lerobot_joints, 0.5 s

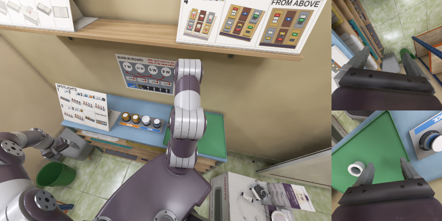R joints 46 14 44 114 8 9 21, 247 -377 101, 1 2 -100, 97 26 2, 73. L joints 5 44 21 73 0 43 -5, 536 229 130, 0 0 -100, 0 100 0, 94. Torso joints 754. Base. Head -42 53. Camera -2 -51 822, 45 -41 -80, -67 -74 0
{"right_j1.pos": 46.3, "right_j2.pos": 13.6, "right_j3.pos": 44.0, "right_j4.pos": 113.9, "right_j5.pos": 8.0, "right_j6.pos": 8.9, "right_j7.pos": 20.7, "right_grip.pos": 77, "left_j1.pos": 4.8, "left_j2.pos": 43.6, "left_j3.pos": 20.8, "left_j4.pos": 72.9, "left_j5.pos": 0.0, "left_j6.pos": 42.8, "left_j7.pos": -4.8, "left_grip.pos": 100, "t1.pos": 753.6, "forward.pos": 0.0, "left.pos": 0.0, "turn_left.pos": 0.0, "pan.pos": -42.3, "tilt.pos": 52.8}

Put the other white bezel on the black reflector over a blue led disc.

{"right_j1.pos": 71.4, "right_j2.pos": 14.3, "right_j3.pos": 44.9, "right_j4.pos": 114.5, "right_j5.pos": -0.4, "right_j6.pos": 7.0, "right_j7.pos": -35.9, "right_grip.pos": 77, "left_j1.pos": 4.8, "left_j2.pos": 43.7, "left_j3.pos": 20.8, "left_j4.pos": 72.7, "left_j5.pos": -0.1, "left_j6.pos": 42.8, "left_j7.pos": -4.7, "left_grip.pos": 100, "t1.pos": 753.6, "forward.pos": 0.1, "left.pos": 0.0, "turn_left.pos": 0.0, "pan.pos": -42.1, "tilt.pos": 52.7}
